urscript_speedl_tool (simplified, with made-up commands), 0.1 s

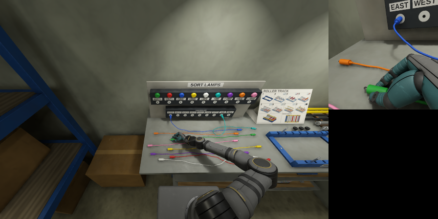R 67 730 480, -81 59 -6, -7 0 100, 4, tips 14 26 105, 13 48 106, 5 37 58. Base. Head 0 42. Camera 740, 0 66 75, 100 0 0

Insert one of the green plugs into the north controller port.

speedl(in_tool([0.000, 0.000, 0.000, 0.00, 0.00, 0.00]), a=5)
rq_move(255)
set_thumb([0.000, 0.000, 0.000])
set_index([0.000, 0.000, 0.000])
set_middle([0.001, 0.001, -0.021])
set_base([0.000, 0.000, 0.00])
set_head([0.00, 0.00])
